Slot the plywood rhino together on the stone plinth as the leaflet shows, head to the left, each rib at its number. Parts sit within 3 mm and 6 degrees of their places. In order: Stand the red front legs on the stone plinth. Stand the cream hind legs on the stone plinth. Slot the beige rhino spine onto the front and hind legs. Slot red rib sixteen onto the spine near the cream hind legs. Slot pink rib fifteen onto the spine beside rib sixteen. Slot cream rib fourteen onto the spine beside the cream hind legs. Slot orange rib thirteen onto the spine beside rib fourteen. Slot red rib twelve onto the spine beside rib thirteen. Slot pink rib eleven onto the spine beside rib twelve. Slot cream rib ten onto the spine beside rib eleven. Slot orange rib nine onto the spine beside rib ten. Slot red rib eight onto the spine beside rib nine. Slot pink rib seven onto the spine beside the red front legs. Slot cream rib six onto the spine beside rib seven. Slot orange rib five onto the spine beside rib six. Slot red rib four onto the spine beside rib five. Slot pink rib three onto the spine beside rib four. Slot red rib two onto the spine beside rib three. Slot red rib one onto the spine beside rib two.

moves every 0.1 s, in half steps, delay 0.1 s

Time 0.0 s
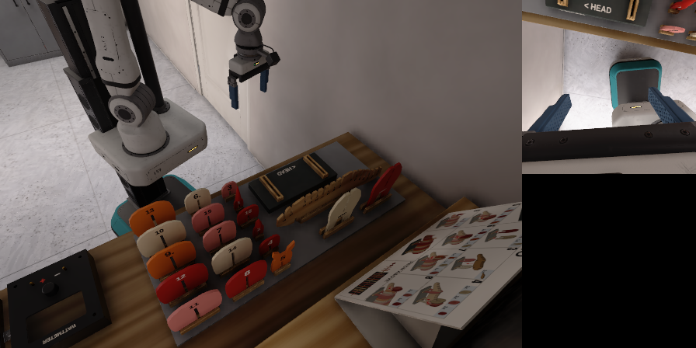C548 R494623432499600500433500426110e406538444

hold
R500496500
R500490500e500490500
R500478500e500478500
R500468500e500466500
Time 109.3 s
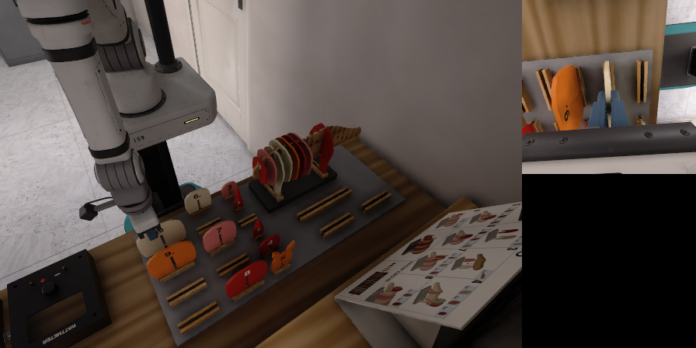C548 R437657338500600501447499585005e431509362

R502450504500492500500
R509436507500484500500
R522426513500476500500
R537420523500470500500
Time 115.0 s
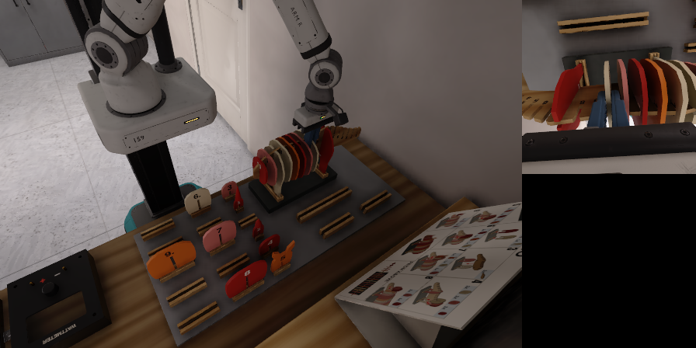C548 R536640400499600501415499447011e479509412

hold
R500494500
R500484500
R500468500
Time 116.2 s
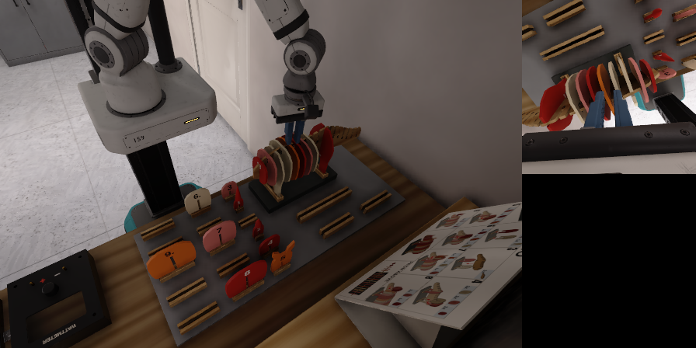C548 R520625386499600501403500477012e463498409

R423512435500538502500
R423516435500536500500
R421518435498536500500
R421518437498536502500
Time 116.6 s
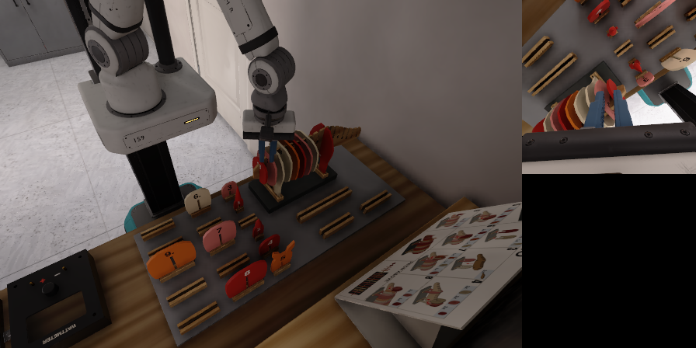C548 R503628372499600501400499504012e455496402

R423520437500536502500
R423522435500538500500
R423522435498538500500
R423522437498536500500
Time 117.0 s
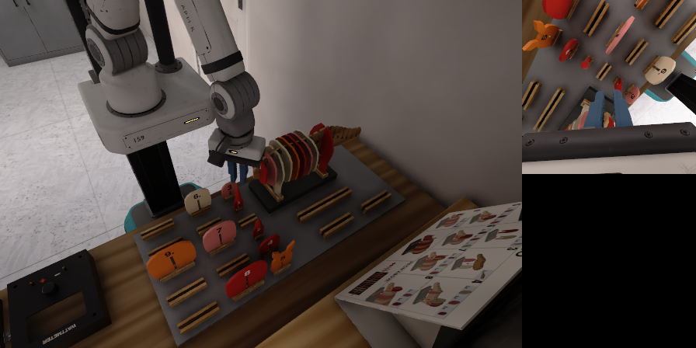C548 R487632358500600501405499531012e450496394

R425522437500536500500
R423524435500536500500
R423524435498536502500
R423524437498536502500
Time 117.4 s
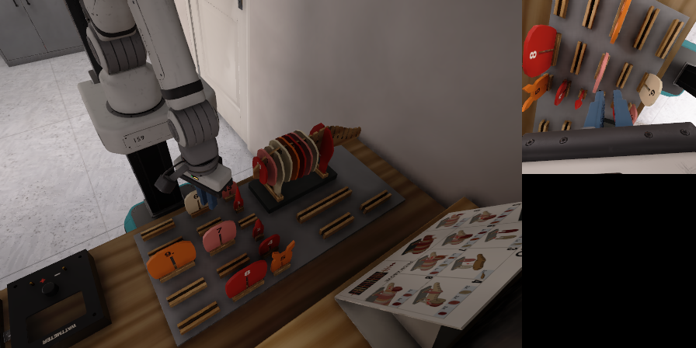C548 R470637345500600502417499555012e444498384

R425524437498538500500
R427526437500536500500
R430526442500534502500
R441524451498528502500
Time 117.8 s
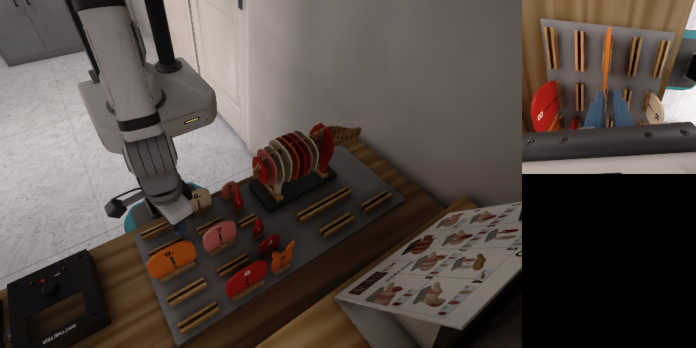C548 R455642331500600502434499575012e437502374

R455524461498522500500
R471522475498516500500
R487520490
R498514498
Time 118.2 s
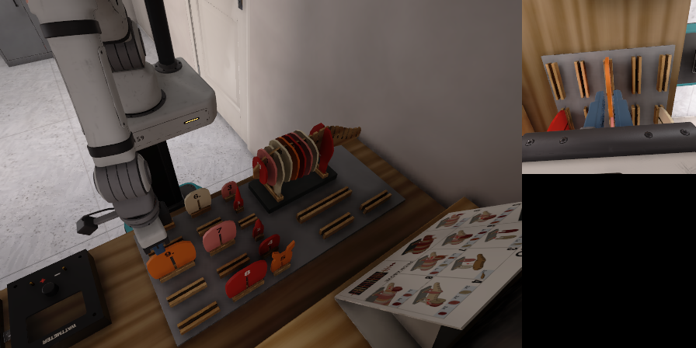C548 R446647324500600501447499585012e433506366

hold
R500500500500500500500
hold
hold
R500506500500500500512
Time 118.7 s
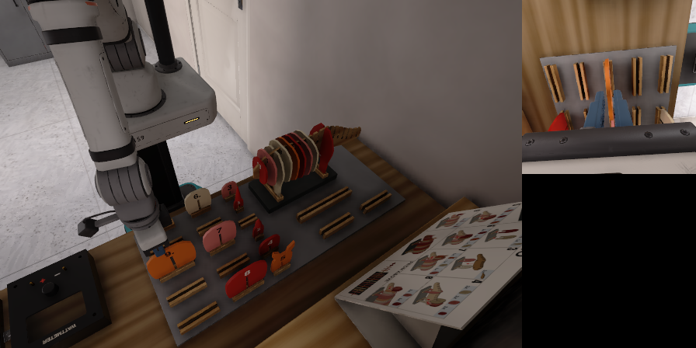C548 R446649324500600501447499585012e433508365

R500514500
R500524500
R500530500
R500530500
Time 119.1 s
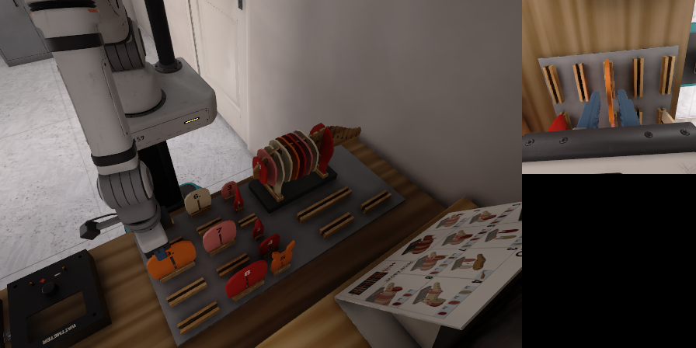C548 R446652324500600501447499585024e434509363

R500526500
R500518500
R500510500
hold
